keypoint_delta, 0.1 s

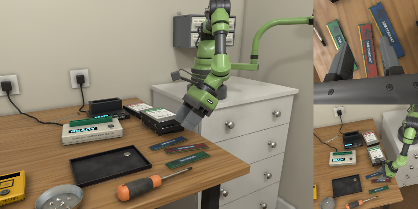R 78 245 631, -57 80 -16, -28 0 96, 43. Camera 332, 0 29 96, 100 1 0

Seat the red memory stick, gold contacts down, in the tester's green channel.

R499541495505503500505504500
